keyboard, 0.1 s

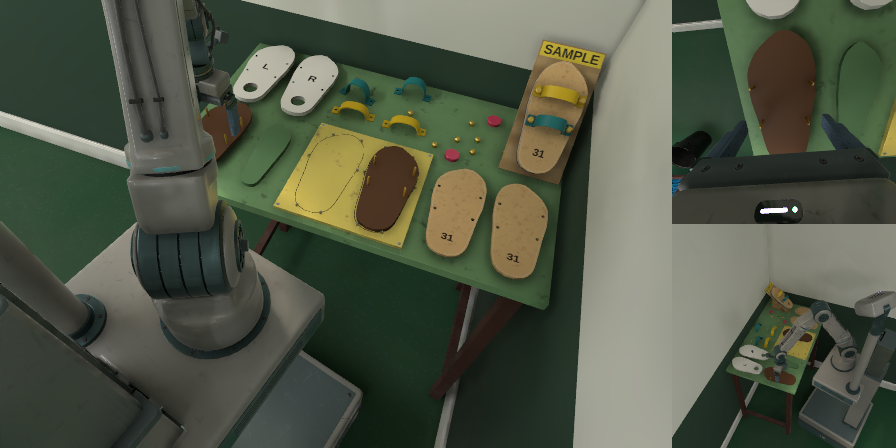R -241 641 707, 0 100 0, 94 0 -35, 107. Base. Camera 700, 3 82 58, 100 -3 0

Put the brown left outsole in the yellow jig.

> f3
